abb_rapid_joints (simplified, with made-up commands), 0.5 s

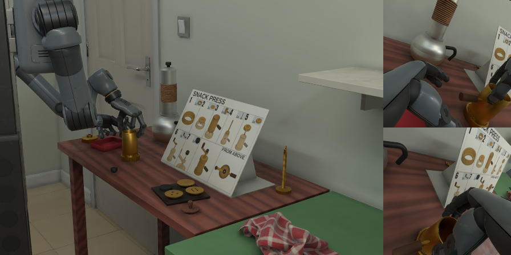R joints 9 -1 -77 94 -26 -108 107, 330 97 103, 0 3 -100, 83 -56 -2, 52, tips 17 8 123, 26 74 124, 6 79 124, -14 43 56. L joints -44 54 -32 116 39 20 53, 281 209 73, 30 -83 -47, -94 -34 0, 90, tips 17 7 124, 28 -99 125, 6 -100 125, -13 -40 66. Torso joints 777. Base. Camera -4 -1684 616, 29 92 -27, 95 -30 0
T_ROB_R: MoveAbsJ [9.2,-0.9,-76.6,93.6,-26.3,-108.2,107.4], v10, fine, tool0;
T_ROB_R: g_MoveTo 51.9;
T_ROB_R: Set_thumb [16.7,8.4,123.5];
T_ROB_R: Set_index [26.0,74.2,124.1];
T_ROB_R: Set_middle [5.6,79.3,124.3];
T_ROB_R: Set_ring [-13.6,43.0,56.3];
T_ROB_L: MoveAbsJ [-44.3,53.5,-31.6,116.2,39.0,19.7,52.6], v10, fine, tool0;
T_ROB_L: g_MoveTo 89.8;
T_ROB_L: Set_thumb [16.9,6.7,123.8];
T_ROB_L: Set_index [28.4,-99.3,124.9];
T_ROB_L: Set_middle [5.6,-99.8,124.5];
T_ROB_L: Set_ring [-13.1,-40.2,66.5];
Set_torso [777.4];
Set_base [0.0,0.0,0.0];

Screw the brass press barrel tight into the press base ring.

T_ROB_R: MoveAbsJ [15.4,13.7,-81.9,107.2,-19.3,-91.5,86.0], v150, fine, tool0;
T_ROB_R: g_MoveTo 69.5;
T_ROB_R: Set_thumb [16.6,3.5,123.5];
T_ROB_R: Set_index [27.2,89.0,125.1];
T_ROB_R: Set_middle [5.6,88.9,124.4];
T_ROB_R: Set_ring [-13.5,40.3,64.3];
T_ROB_L: MoveAbsJ [-44.3,53.5,-31.6,116.2,39.0,19.6,52.6], v10, fine, tool0;
T_ROB_L: g_MoveTo 89.7;
T_ROB_L: Set_thumb [17.0,6.8,124.0];
T_ROB_L: Set_index [28.2,-99.4,124.9];
T_ROB_L: Set_middle [5.6,-99.6,124.3];
T_ROB_L: Set_ring [-13.0,-40.2,65.8];
Set_base [0.1,0.0,0.0];
